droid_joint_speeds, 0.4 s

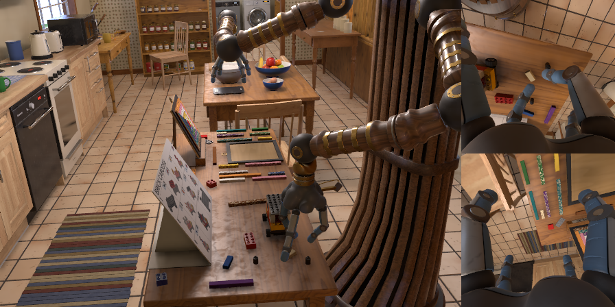R joints 29 66 79 95 -66 -102 -129, 259 -852 1074, 0 0 -100, 98 18 0, 195, tips 0 -110 179, 109 0 179, 0 109 179, -109 0 179. L joints 58 72 -123 111 59 -68 11, 527 250 845, 0 0 -100, -59 81 0, 29, tips 0 25 179, 146 0 158, 0 -24 178, -138 0 165. Torso joints 483. Base. Camera 1150 1199 1598, -36 -85 -39, -91 41 -4

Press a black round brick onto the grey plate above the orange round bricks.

[0.00, 0.00, 0.00, 0.00, 0.00, 0.00, 0.00, 0.00, 0.000, 0.000, 0.000, 0.000, 0.000, 0.000, 0.000, 0.000, 0.000, 0.000, 0.000, 0.000, 0.05, 0.04, -0.05, -0.01, 0.01, 0.06, -0.19, 0.85, 0.000, 0.000, 0.000, 0.000, 0.000, 0.000, 0.000, 0.000, 0.000, 0.000, 0.000, 0.000, 0.000, 0.000, 0.000, 0.000]
